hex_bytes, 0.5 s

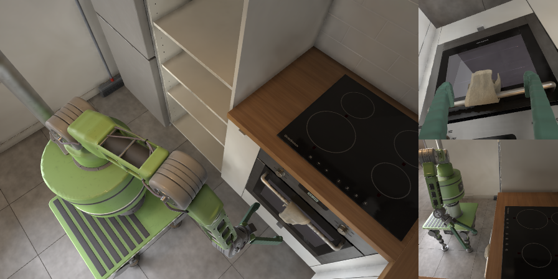R 260 1193 243, 59 73 35, -50 0 86, 140. Camera 1947, 1 88 48, 100 -1 0

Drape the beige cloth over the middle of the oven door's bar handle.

84381F77980D82F810000
